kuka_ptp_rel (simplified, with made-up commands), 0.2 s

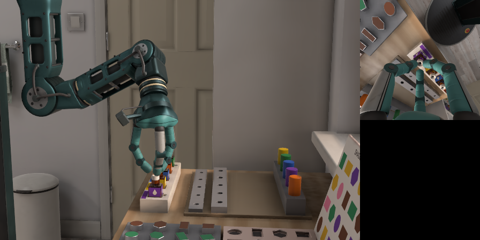R joints 8 -7 125 -35 -96 -128, 339 -99 95, 0 0 -100, -33 94 0, 15, tips 0 -15 152, 14 8 152, -14 8 152. Torso joints 704. Base. Camera 471 -1232 422, -7 98 -19, 100 7 0

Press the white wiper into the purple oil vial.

GRIP(7.0)
SET_thumb({thumb_x 0.0, thumb_y 4.1, thumb_z 0.1})
SET_index({index_x -2.7, index_y -1.6, index_z 0.1})
SET_middle({middle_x 2.7, middle_y -1.6, middle_z 0.1})
